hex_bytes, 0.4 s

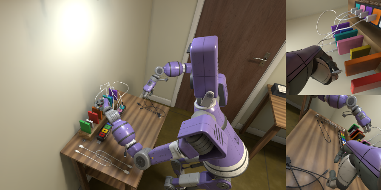R 118 929 1027, -3 100 -2, -68 -3 -74, 13, tips 17 27 106, 17 67 108, 6 44 74, -10 40 66. L -242 863 841, -88 36 31, -29 12 -95, 2, tips 15 -40 123, 24 -56 126, 6 -57 125, -10 -44 55. Base. Camera 1049, 5 66 75, 100 -8 0

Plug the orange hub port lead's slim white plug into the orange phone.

800800800800800800DDD80080080080080080080080080080080080084081181983C861850FFF800800800800800800800800800800800800800800800
